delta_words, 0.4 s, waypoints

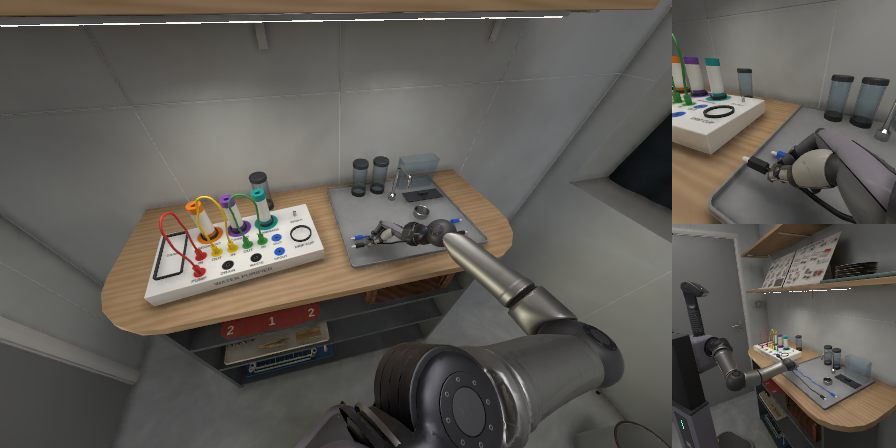R 101 515 440, -70 69 -16, -27 -5 96, 0, tips 13 35 105, 14 44 106, 6 37 53, -8 35 48. Base. Head -43 45. Camera 1411, 0 70 71, 100 0 0

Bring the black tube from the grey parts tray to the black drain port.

R left 106 up 76 near 23 tipaway 26 ccw 22 tipright 4t507547467i511457464r500501500 B500500500
